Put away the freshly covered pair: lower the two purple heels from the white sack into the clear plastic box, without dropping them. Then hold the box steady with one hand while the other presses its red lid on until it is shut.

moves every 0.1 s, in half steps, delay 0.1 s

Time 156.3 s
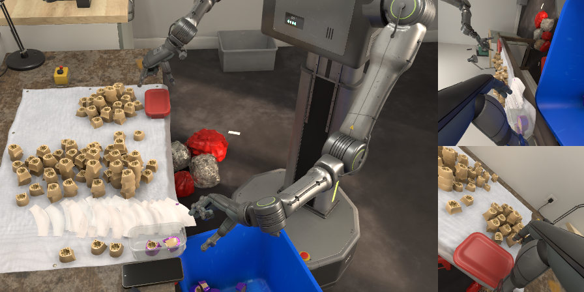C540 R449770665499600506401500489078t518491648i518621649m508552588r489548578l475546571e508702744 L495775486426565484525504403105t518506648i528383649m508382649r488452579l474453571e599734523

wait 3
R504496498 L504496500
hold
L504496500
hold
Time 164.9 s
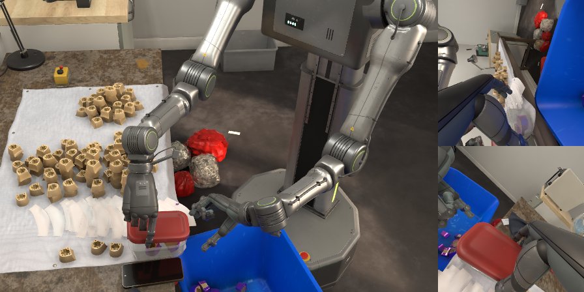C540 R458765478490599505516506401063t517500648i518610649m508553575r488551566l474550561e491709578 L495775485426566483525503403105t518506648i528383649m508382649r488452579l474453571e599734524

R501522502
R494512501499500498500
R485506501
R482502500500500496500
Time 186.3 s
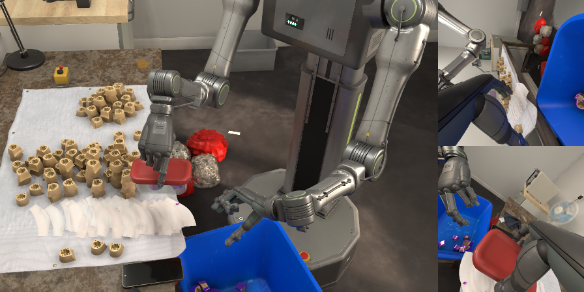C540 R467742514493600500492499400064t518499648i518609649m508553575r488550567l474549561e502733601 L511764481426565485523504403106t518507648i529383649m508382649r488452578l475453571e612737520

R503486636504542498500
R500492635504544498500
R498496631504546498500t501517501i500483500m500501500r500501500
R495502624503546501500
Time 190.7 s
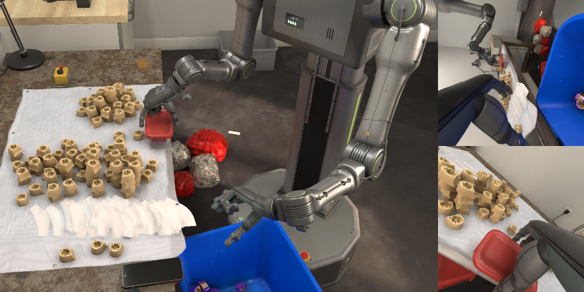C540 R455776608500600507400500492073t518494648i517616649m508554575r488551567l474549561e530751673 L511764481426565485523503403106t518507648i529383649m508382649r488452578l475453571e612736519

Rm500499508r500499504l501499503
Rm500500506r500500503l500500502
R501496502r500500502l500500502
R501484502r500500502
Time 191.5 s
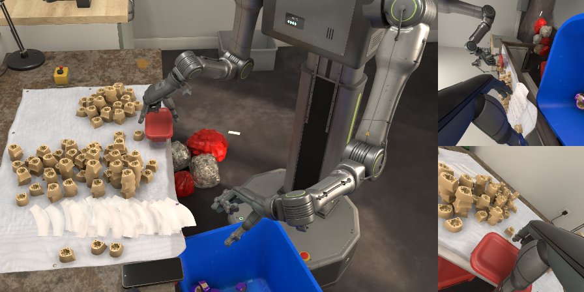C540 R455770609499600507400500492077t518490648i518619649m508552588r488548576l475547569e527751672 L511764481426565485523503403106t518507648i529383649m508382649r488452578l475453571e612736519

R493428499499500512500r500500502
R486426498498500519500
R479426499499502525500
R479430497499502527500
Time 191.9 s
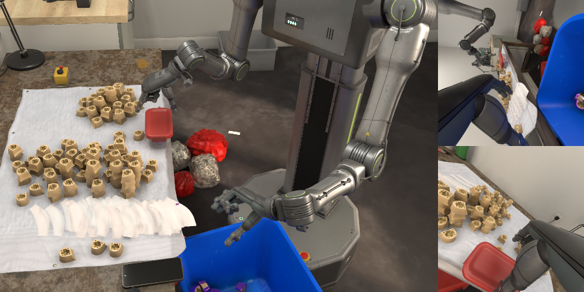C540 R453758608492599506401492492077t518490648i518619649m508552588r488548578l474547571e523751670 L511764481426565485523503403106t518507648i529383649m508382649r488452578l475453571e612736519

R479438497499500525500
R484452499499500521500
R489466501499500516500
R496480500
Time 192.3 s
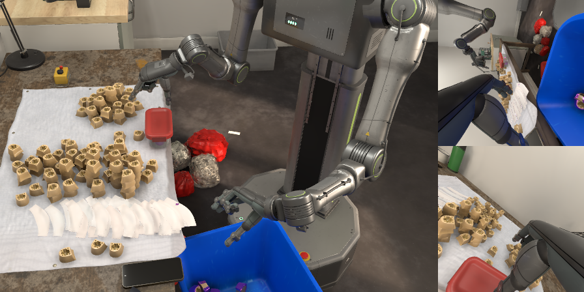C540 R449749608479598506402480492077t518490648i518619649m508552588r488548578l474547571e523752666 L511764481426565485523503403106t518507648i529383649m508382649r488452578l475453571e612736519

hold
hold
hold
hold
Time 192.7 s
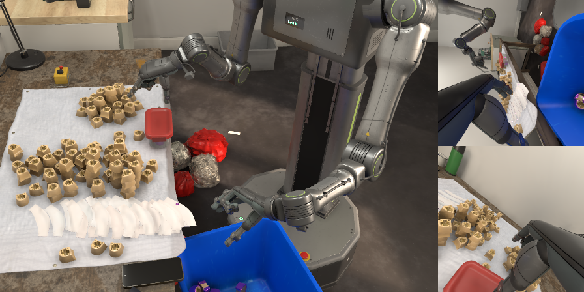C540 R448747608475597505403476492077t518490648i518619649m508552588r488548578l474547571e524752665 L511764481426565485523503403106t518507648i529383649m508382649r488452578l475453571e612736519

hold
hold
hold
hold
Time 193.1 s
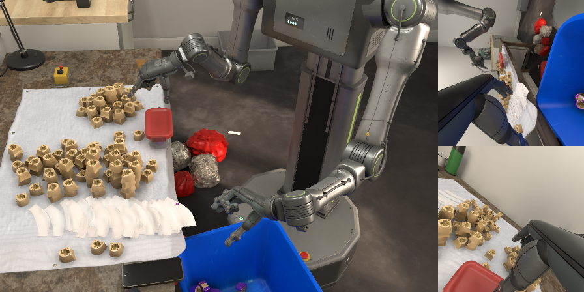C540 R448747608475597505403476492077t518490648i518619649m508552588r488548578l474547571e524752665 L511764481426565485523503403106t518507648i529383649m508382649r488452578l475453571e612736519

hold
R501498502
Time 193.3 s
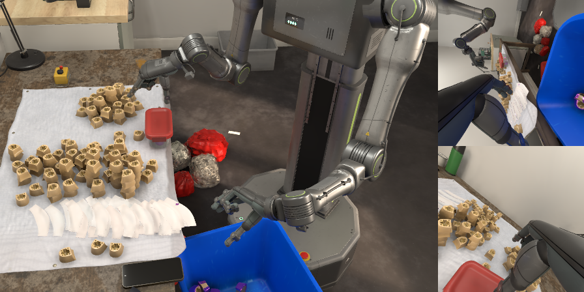C540 R448747608475597505403476492077t518490648i518619649m508552588r488548578l474547571e524752665 L511764481426565485523503403106t518507648i529383649m508382649r488452578l475453571e612736519

done
